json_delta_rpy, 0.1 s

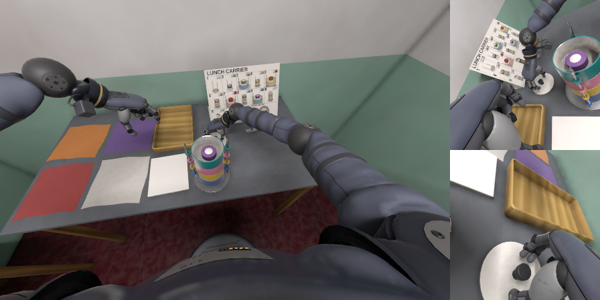R 653 -39 31, 0 0 -100, 41 91 0, 50, tips 15 14 124, 24 79 125, 6 79 125, -10 40 66, -22 39 60. L 510 195 301, 0 -1 -100, -54 84 0, 44, tips 15 -6 125, 15 -87 125, 6 -44 74, -10 -40 66, -21 -39 60. Base. Head -9 54. Camera 122 -11 658, 58 -9 -81, -15 -99 0

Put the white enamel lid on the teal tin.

{"right": {"grip": 0.47, "thumb": {"thumb_x": -0.1, "thumb_y": 4.1, "thumb_z": 0.0}, "index": {"index_x": -0.7, "index_y": -4.2, "index_z": 0.3}, "middle": {"middle_x": 0.0, "middle_y": -4.1, "middle_z": 0.0}}}
